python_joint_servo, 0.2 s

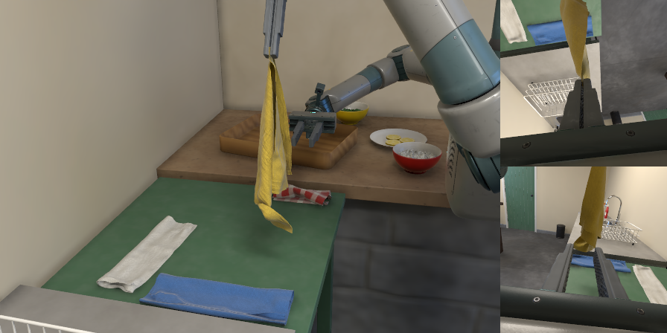R joints 76 72 -96 117 -1 44 -110, 475 -163 227, 0 100 -4, 100 0 0, 34. L joints 149 4 -120 84 -44 109 -32, 492 82 506, 0 50 -87, -100 0 1, 2. Torso joints 748. Base. Camera 241 1066 694, 27 -88 -39, -96 -28 -4
right.servo_j([1.318, 1.250, -1.677, 2.043, -0.010, 0.762, -1.922])
right.gripper.move(0.034)
left.servo_j([2.606, 0.064, -2.093, 1.473, -0.763, 1.899, -0.565])
left.gripper.move(0.002)
torso.move(0.748)
base.move(0.000, 0.000, 0.000)

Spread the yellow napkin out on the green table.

left.gripper.move(0.000)
